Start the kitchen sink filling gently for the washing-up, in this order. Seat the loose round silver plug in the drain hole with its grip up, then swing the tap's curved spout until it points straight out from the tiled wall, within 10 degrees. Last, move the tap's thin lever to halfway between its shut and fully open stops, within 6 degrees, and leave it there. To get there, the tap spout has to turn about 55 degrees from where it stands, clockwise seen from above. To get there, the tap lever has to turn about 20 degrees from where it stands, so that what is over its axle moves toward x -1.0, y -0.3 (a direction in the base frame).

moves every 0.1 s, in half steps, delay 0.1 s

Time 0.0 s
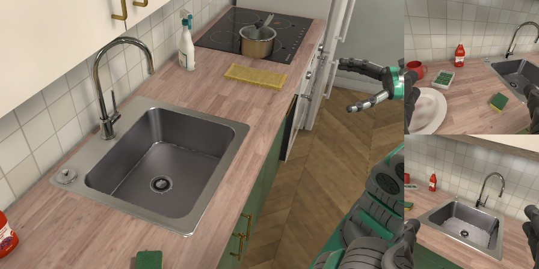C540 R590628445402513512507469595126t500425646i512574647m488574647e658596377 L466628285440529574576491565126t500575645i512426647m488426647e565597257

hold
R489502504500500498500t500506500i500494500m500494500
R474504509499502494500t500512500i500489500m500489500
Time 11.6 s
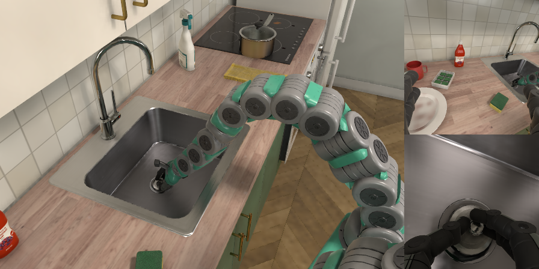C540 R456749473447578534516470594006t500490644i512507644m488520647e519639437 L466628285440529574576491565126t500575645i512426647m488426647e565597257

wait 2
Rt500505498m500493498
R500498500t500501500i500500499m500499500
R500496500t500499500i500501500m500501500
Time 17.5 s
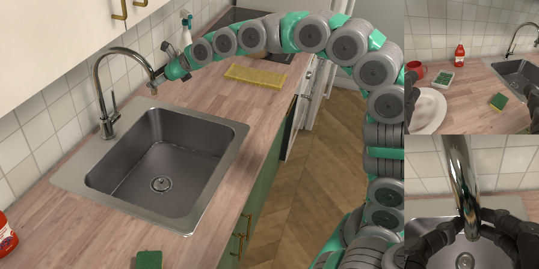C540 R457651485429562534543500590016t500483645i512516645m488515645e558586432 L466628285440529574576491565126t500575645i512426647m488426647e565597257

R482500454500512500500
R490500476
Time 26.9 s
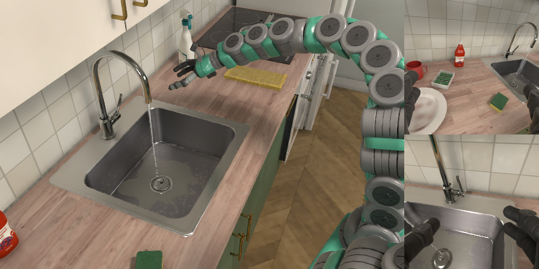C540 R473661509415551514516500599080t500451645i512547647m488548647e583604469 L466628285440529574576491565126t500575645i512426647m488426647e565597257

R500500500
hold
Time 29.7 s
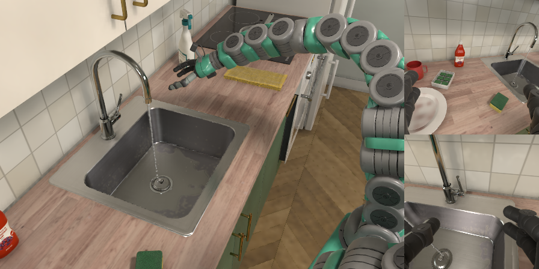C540 R473661509415551514516500599080t500451645i512547647m488548647e583604469 L466628285440529574576491565126t500575645i512426647m488426647e565597257

hold
hold
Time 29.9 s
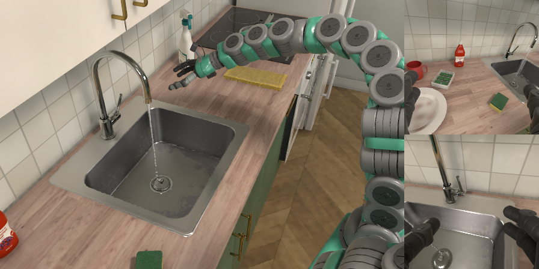C540 R473661509415551514516500599080t500451645i512547647m488548647e583604469 L466628285440529574576491565126t500575645i512426647m488426647e565597257

hold
hold
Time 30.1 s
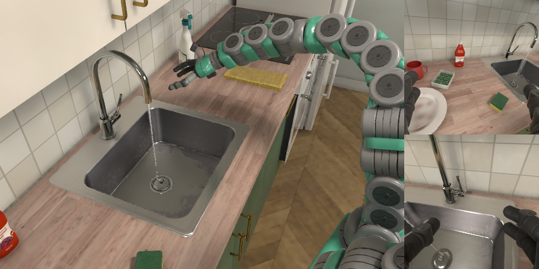C540 R473661509415551514516500599080t500451645i512547647m488548647e583604469 L466628285440529574576491565126t500575645i512426647m488426647e565597257

hold
hold
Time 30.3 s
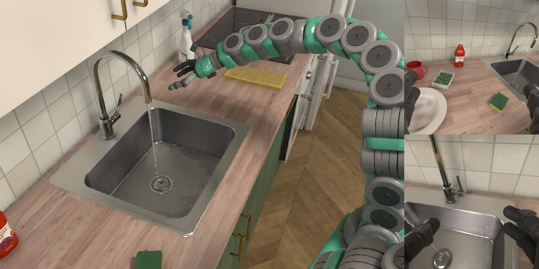C540 R473661509415551514516500599080t500451645i512547647m488548647e583604469 L466628285440529574576491565126t500575645i512426647m488426647e565597257

hold
hold
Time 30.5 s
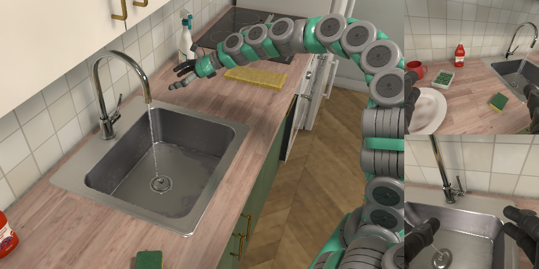C540 R473661509415551514516500599080t500451645i512547647m488548647e583604469 L466628285440529574576491565126t500575645i512426647m488426647e565597257

hold
hold
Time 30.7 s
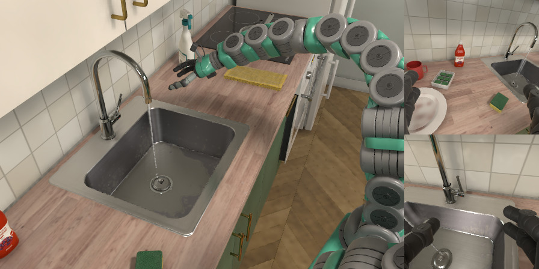C540 R473661509415551514516500599080t500451645i512547647m488548647e583604469 L466628285440529574576491565126t500575645i512426647m488426647e565597257

hold
hold
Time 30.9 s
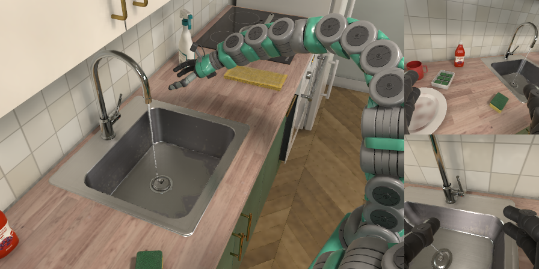C540 R473661509415551514516500599080t500451645i512547647m488548647e583604469 L466628285440529574576491565126t500575645i512426647m488426647e565597257

hold
hold
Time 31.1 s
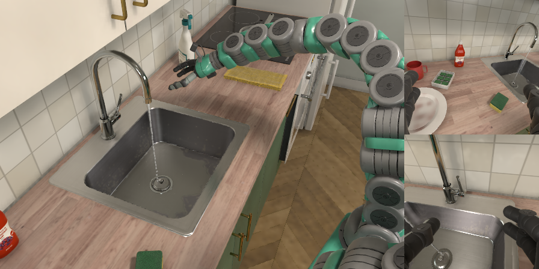C540 R473661509415551514516500599080t500451645i512547647m488548647e583604469 L466628285440529574576491565126t500575645i512426647m488426647e565597257

hold
hold
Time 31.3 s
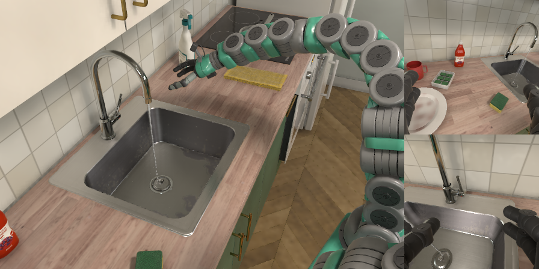C540 R473661509415551514516500599080t500451645i512547647m488548647e583604469 L466628285440529574576491565126t500575645i512426647m488426647e565597257

hold
hold
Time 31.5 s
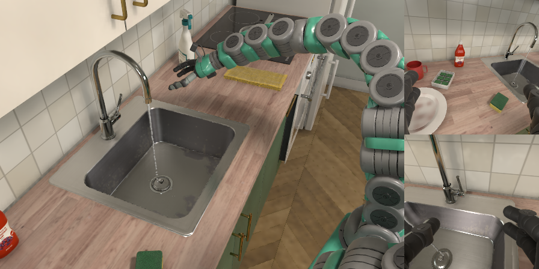C540 R473661509415551514516500599080t500451645i512547647m488548647e583604469 L466628285440529574576491565126t500575645i512426647m488426647e565597257

hold
hold
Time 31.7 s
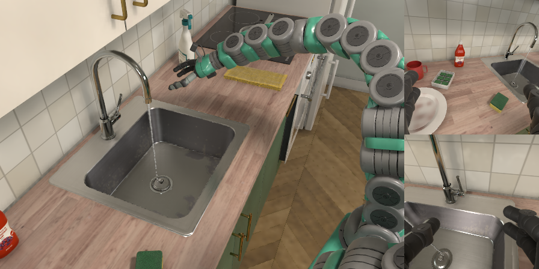C540 R473661509415551514516500599080t500451645i512547647m488548647e583604469 L466628285440529574576491565126t500575645i512426647m488426647e565597257

hold
hold
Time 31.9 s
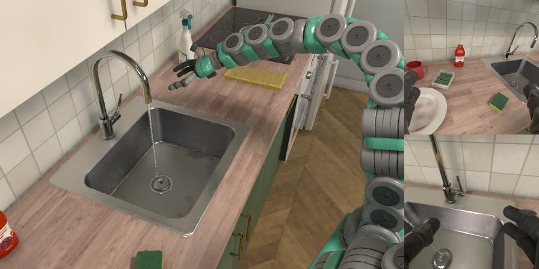C540 R473661509415551514516500599080t500451645i512547647m488548647e583604469 L466628285440529574576491565126t500575645i512426647m488426647e565597257

hold
hold
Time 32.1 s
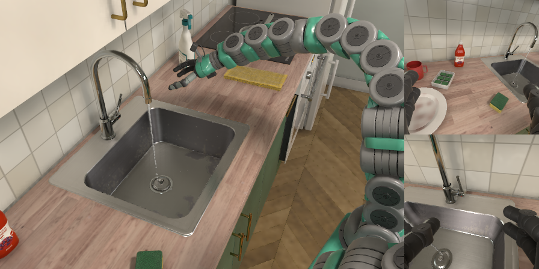C540 R473661509415551514516500599080t500451645i512547647m488548647e583604469 L466628285440529574576491565126t500575645i512426647m488426647e565597257

done
